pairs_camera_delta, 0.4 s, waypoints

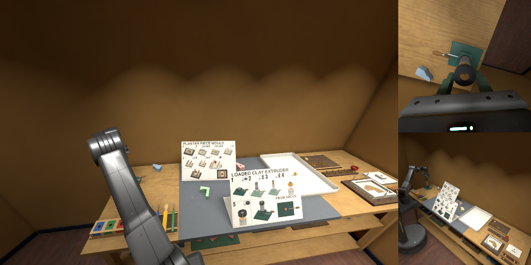R -516 206 894, 0 89 46, -88 22 -42, 51. Base. Camera 796, 0 -89 -45

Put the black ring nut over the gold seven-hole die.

position x=-2 y=+11 z=+5 rotation rx=+0.0 ry=-2.0 rz=-0.5 grip=-10 | base forward=+0 left=+0 turn_left=+0.0
